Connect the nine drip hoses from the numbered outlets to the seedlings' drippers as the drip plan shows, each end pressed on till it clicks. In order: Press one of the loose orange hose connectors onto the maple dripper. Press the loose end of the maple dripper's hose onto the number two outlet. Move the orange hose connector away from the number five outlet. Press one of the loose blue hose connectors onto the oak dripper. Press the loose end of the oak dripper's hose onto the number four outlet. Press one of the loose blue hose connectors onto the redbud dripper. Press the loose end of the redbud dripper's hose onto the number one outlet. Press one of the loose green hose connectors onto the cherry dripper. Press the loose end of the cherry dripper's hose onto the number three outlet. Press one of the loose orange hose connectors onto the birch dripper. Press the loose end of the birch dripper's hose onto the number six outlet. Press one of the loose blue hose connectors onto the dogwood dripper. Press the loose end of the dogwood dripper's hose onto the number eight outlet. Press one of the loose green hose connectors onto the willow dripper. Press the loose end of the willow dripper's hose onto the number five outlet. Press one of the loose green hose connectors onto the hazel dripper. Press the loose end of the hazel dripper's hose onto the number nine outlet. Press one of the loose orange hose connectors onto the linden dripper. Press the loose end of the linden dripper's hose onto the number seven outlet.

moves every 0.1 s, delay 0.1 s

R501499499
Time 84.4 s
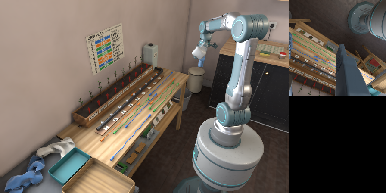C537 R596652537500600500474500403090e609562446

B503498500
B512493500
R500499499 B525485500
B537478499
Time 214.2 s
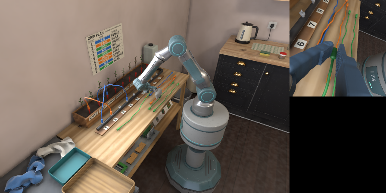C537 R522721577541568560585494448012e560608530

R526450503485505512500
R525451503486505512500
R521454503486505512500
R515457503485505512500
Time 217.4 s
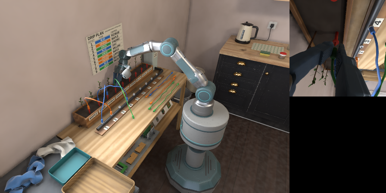C537 R442714572468588465568495427012e544626556

R500499498
R501500498
hold
hold
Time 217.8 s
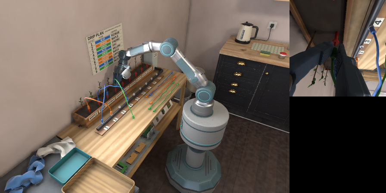C537 R442714572469588465568495427012e544626556

hold
R501499500
R501501500
R501503501
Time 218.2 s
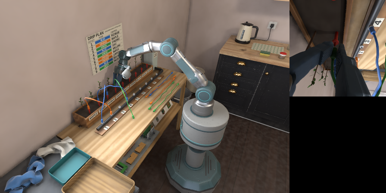C537 R442715572469588465568495427012e544626556

R501504500
R501505500
R501505499
R501504499
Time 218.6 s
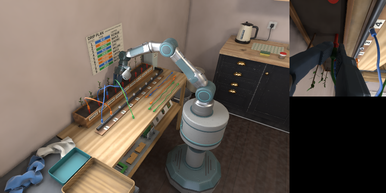C537 R442717573469588465568495427012e544626556

R501504499
R501505499
R501506499
R501507499
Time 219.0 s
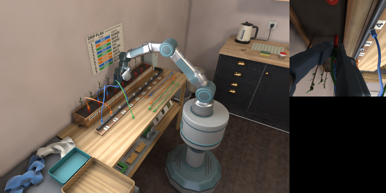C537 R442718572468588465568496427012e543627556

R501508499
R501510499
R501509499
R501511499
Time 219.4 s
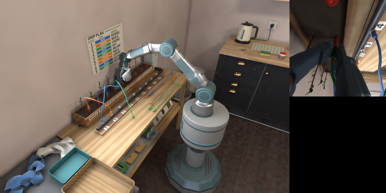C537 R442719572467588465568496427012e543627557

R500499499500500499500
R501499499
hold
hold
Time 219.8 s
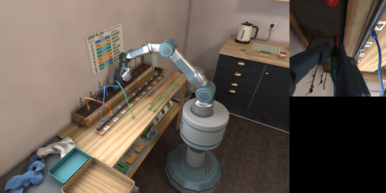C537 R442719572468588465568495427012e543627557

hold
hold
R501498500
R501497500
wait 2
R501496499500500500514
R501496499500500500512
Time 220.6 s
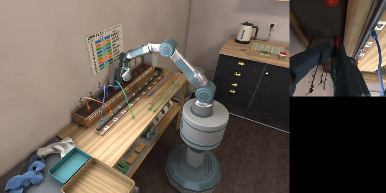C537 R442719572469588465568495427014e543627556

hold
hold
R504498503
R511495508
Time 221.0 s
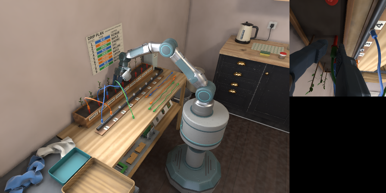C537 R442719572468588465568495427024e543627556

R521492510500501500500
R531491506499503498500
R540491497499505496500
R547492487498508495500
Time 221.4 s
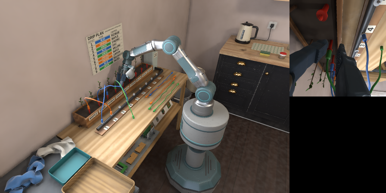C537 R452716576469588465566494425024e548623557

R551493480497510494500
R552495476497511493500
R549499472497511492500
R543505465496511491500
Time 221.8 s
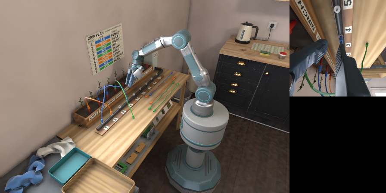C537 R474714566471589466552485416024e565608549

R534512458496511491500
R524517453496511492500
R517521451497511492500
R512523451497510492500
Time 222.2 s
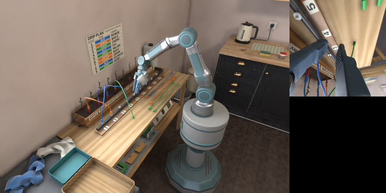C537 R485721548475591466535475410024e570604541

R509524451496510493500
R507524451496510494500
R506525452497510494500
R504526455497509494500
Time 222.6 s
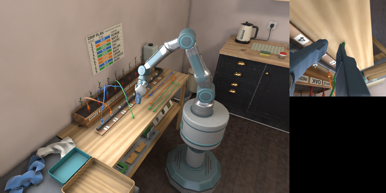C537 R487730530479591465521469407024e568605536

R501527463497508495500
R497526472497507496500
R494523482498505498500
R493519489498503499500
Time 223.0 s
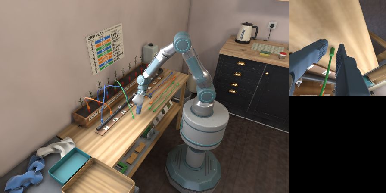C537 R486743515482592464507465407024e558610531

R494513495499502499500
hold
R500500500
hold
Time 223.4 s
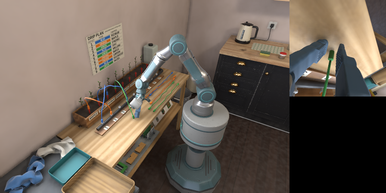C537 R484747514482592464505464407024e554612531

hold
hold
hold
R501499501
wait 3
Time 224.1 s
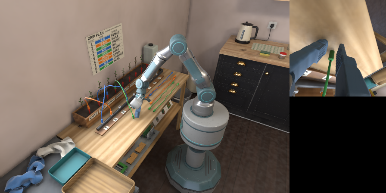C537 R485747514482591464505464407024e554612531

R497500500503503498500
R492502499506506497494
R488503497506506496500
R488503498505505497500
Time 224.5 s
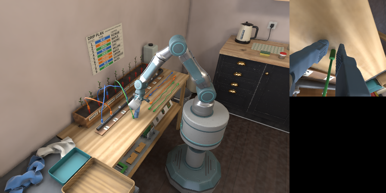C537 R482748514483594470498470405018e552613528

R489503499
R492502500
R495500500500500500500
hold
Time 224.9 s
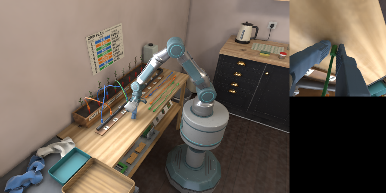C537 R478749514484595473495472404018e550615527

hold
R501499500500500500482
hold
hold
hold
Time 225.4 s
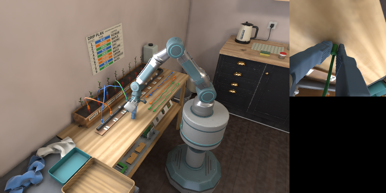C537 R478749513485595473495472404013e549615527

hold
hold
R501490501
R498481503500500501500
R488472510503501504500
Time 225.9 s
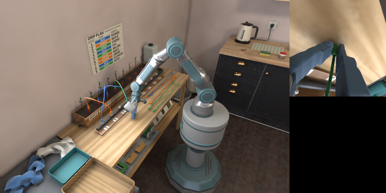C537 R477747514485595473495472404012e551613527

R477470518506503507500
R469469525509504509500
R465471529510505511500
R463472530511505511500
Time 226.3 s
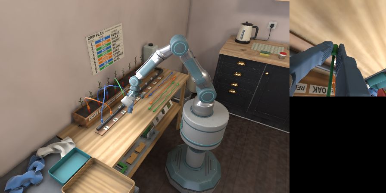C537 R469737520476595481494479402012e555611528

R463474529511505511500
R467483525509504510500
R474495520508503509500
R484507513505502506500
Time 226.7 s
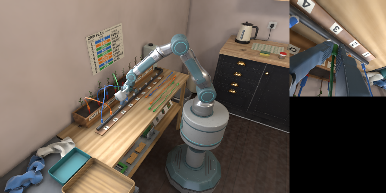C537 R453727532461592497490492401012e555611528

R493512506503501504500
R499510503
hold
hold
